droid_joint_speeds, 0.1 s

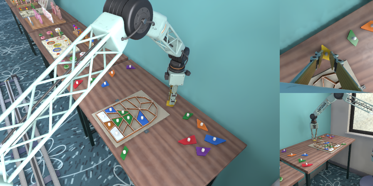R joints -13 61 72 0 47 51, 968 213 36, 0 0 -100, -61 -79 0, 29. Torso joints 154. Base. Camera 277 -363 863, 45 60 -66, 80 -60 0

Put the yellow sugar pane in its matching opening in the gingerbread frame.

[0.00, 0.00, -0.02, 0.00, 0.03, -0.09, 0.94, 0.000, 0.000, 0.000, 0.00]
